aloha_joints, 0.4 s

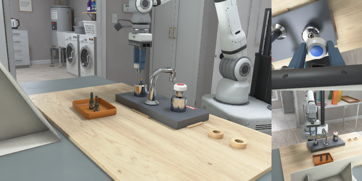R joints -12 15 100 0 65 0, 540 100 959, -1 0 -100, 21 -98 0, 40. Torso joints 359. Camera 765 1055 1117, -21 -94 -26, -98 21 3
[-0.204, 0.265, 1.745, 0.004, 1.139, -0.008, 0.37, 0.359]

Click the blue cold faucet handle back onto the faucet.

[-0.235, 0.264, 1.770, 0.007, 1.113, -0.186, 0.28, 0.359]
